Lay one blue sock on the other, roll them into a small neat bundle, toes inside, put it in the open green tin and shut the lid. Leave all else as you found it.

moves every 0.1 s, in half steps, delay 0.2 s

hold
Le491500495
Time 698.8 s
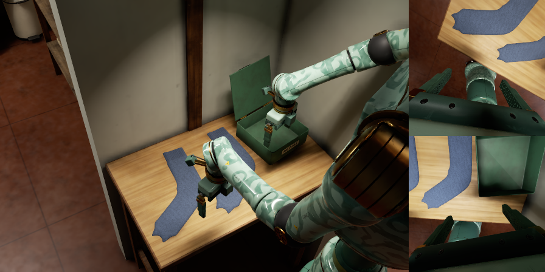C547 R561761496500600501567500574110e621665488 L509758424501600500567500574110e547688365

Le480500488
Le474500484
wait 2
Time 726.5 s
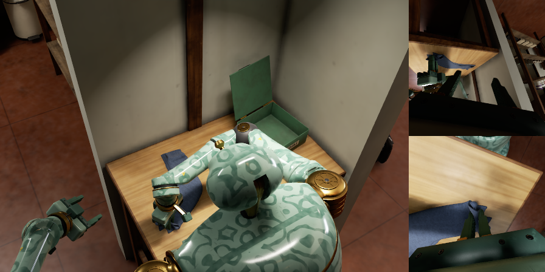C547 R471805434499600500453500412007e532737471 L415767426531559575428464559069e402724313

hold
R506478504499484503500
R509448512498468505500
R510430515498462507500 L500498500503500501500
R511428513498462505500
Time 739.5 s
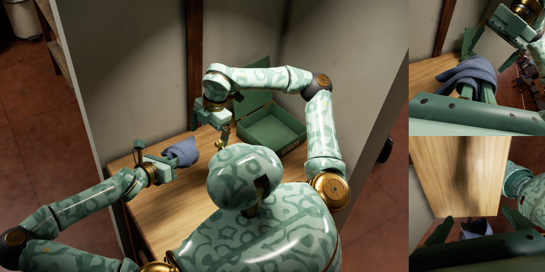C547 R501735466487598488568500427110e579696482 L484736452566528570575485436015e399708362

L502490499571528571500
L500490500573528570500
L501490497575534570500
L503492497566534560500
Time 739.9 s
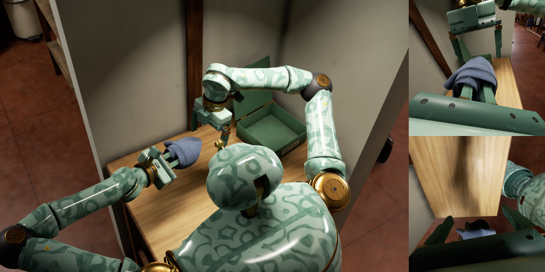C547 R501735466487598488568500427110e579696482 L485734452566525571549557434015e399706362

L503496497537520533500
L501498497511506511500
hold
hold
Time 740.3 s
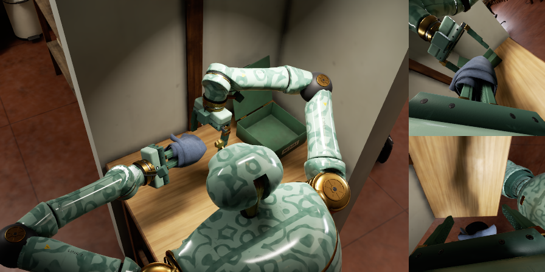C547 R501735466487598488568500427110e579696482 L485733451571522567513589457015e399705362

L502500499
hold
hold
hold
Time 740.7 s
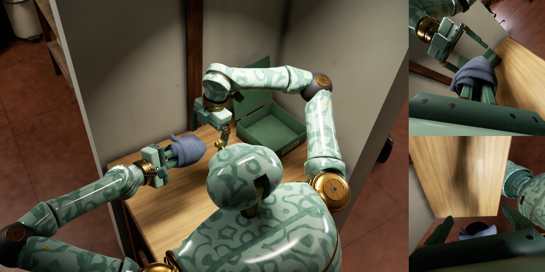C547 R501735466487598488568500427110e579696482 L485733451571522567513589456015e399705362

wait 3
R468516474497500503500
R437530449494500507500
R431526443
R445512453496500501460
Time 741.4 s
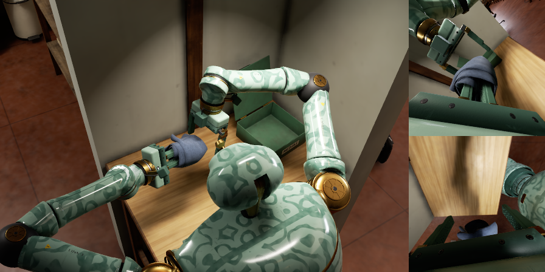C547 R494738461485598486568500427110e573698483 L485733451571523567513589456015e399705362

R476504466488498492500
R503500480477494481460
R510498487472492477500
R509498490471490475500
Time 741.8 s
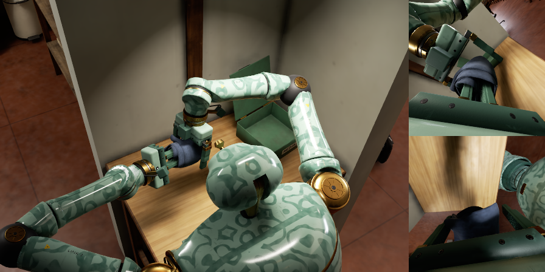C547 R488740454491597477569489429110e563699482 L485733451571522567513589456015e399705362

R508496493473490474460
R506494493475492475460 L499498498500500500497
R504496494483496485490
R503498497493498494490 L500500500
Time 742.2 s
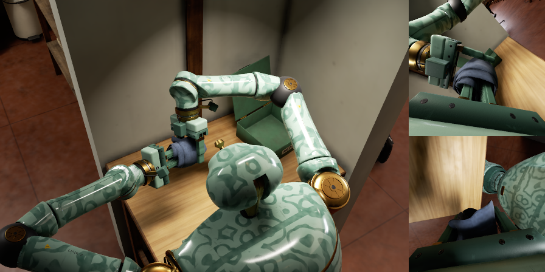C547 R489740452511590458569463438040e556699480 L485733451571523567513589456012e399705362

R504500499499500498490
R502500499500500500490
R501498497500500500490
R499498498500500500490
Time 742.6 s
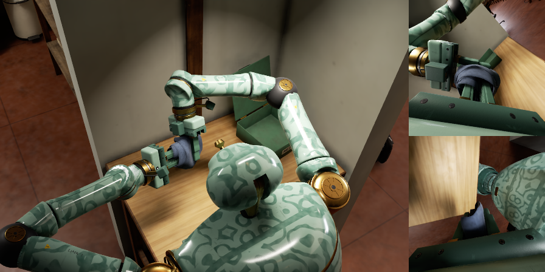C547 R490740452514588455569459440041e555700480 L485733451571523567513589456012e399705362

R501498497500500500490
R501500497500500500490
R502500499500500500490
R499498498500500500490
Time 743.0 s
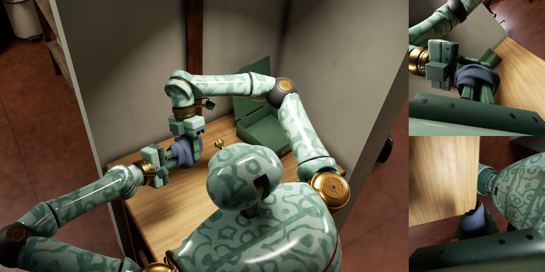C547 R490740452514588455569459440022e555700480 L485733451571523567513589456013e399705362

R499498498500500500490
R499498498500500500492
R501498497500500500492
R499500498500500500492
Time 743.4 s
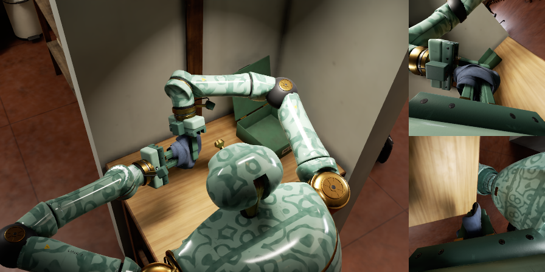C547 R490740452514588455568459440015e555700480 L484733451571523567513589456013e399705361

R499500498500500500493
R498500501500500500493
hold
R507502506 L506498498502502499503
R523508519
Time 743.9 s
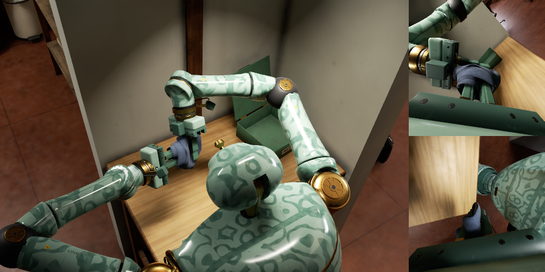C547 R490739452514588455569459440014e555700480 L484733452571523567513589456013e399705361

R537512533
R543512539
R543512539 L502498499
R541512538
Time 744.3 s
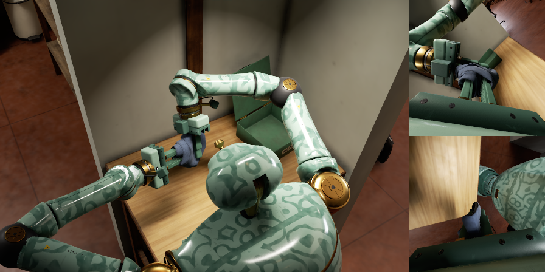C547 R495741457514588455569459440013e561701482 L485733452571522567513589456016e399706362

R547514542503500501500
R557518553507500502500
R567522562512502502500
R571524567514504503500
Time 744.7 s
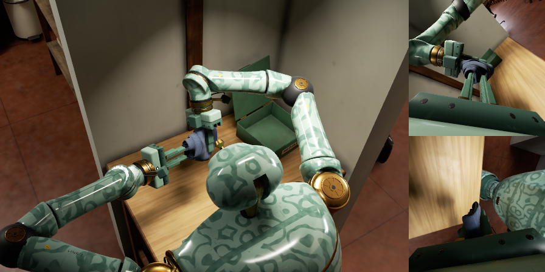C547 R505745466513589456569460439013e572701484 L485733452571522567513589456016e399706362

R573526570516504502500
R575526571516502502500
R575526571516502502500
R573526572517504504500
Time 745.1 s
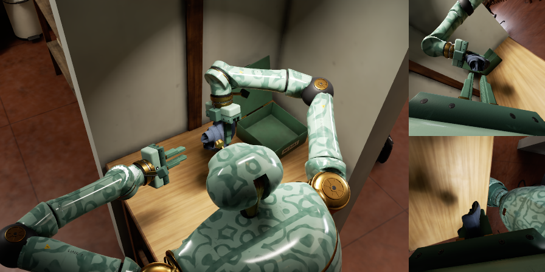C547 R520750481510593465568467434013e587702483 L485733452571522567513589456016e399706362

R573526570517504504500
R573524570516504502500
R573524572516504502500
R573524572517504504500
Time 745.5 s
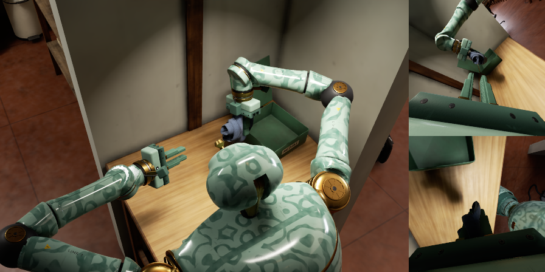C547 R536756496507596475567477429013e600705481 L485733452571522567513589456016e399706362

R573526572517504504500
R573526572516504502500
R574524574516504502500
R573524572517504504500
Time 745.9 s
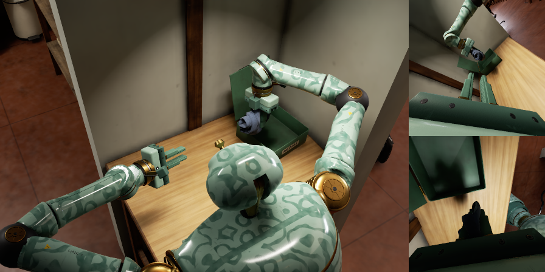C547 R552761511504599485565486425013e610708478 L485733452571522567513589456016e399706362

R572524573517504504500
R572524575517504504500
R560520560514502503500
R532510533509502501500
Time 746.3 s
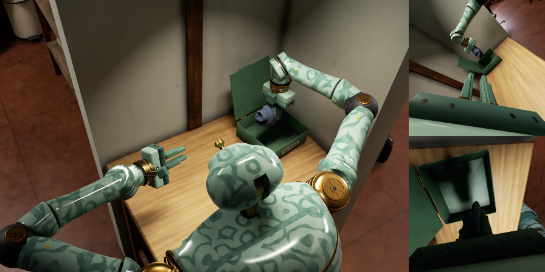C547 R567767527501600495563495423013e616712475 L485733452571522567513589456016e399706362

hold
hold
hold
hold
